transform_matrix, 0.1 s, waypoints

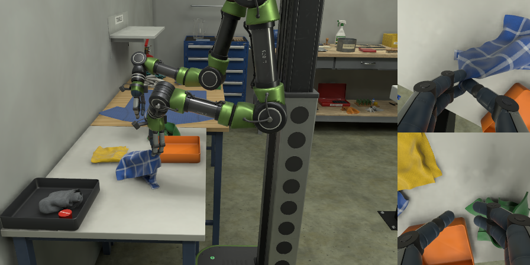R 501 -283 147, 1 0 -100, -9 -100 -1, 26, tips 0 -22 145, 12 21 147, -12 21 147. L 379 107 138, 2 0 -100, 48 -88 1, 0, tips 0 6 146, 12 -5 148, -12 -3 147. Base. Camera 221 1305 686, 0 -93 -37, -100 -1 1
right matrix: 0.996 -0.091 0.006 0.501 -0.091 -0.996 0.005 -0.283 0.005 -0.005 -1.000 0.147; gripper: 0.026; thumb: 0.000 -0.022 0.145; index: 0.012 0.021 0.147; middle: -0.012 0.021 0.147
left matrix: 0.879 0.477 0.019 0.379 0.477 -0.879 -0.001 0.107 0.016 0.010 -1.000 0.138; gripper: 0.000; thumb: 0.000 0.006 0.146; index: 0.012 -0.005 0.148; middle: -0.012 -0.003 0.147
base: 0.000 0.000 0.000

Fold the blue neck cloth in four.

right matrix: 0.997 -0.083 0.005 0.501 -0.083 -0.997 0.002 -0.282 0.005 -0.002 -1.000 0.146; thumb: 0.000 -0.023 0.145; index: 0.012 0.022 0.147
left matrix: 0.870 0.492 0.001 0.394 0.492 -0.870 -0.001 0.116 0.000 0.002 -1.000 0.171; thumb: 0.000 -0.016 0.133; index: 0.012 0.016 0.137; middle: -0.012 0.014 0.138
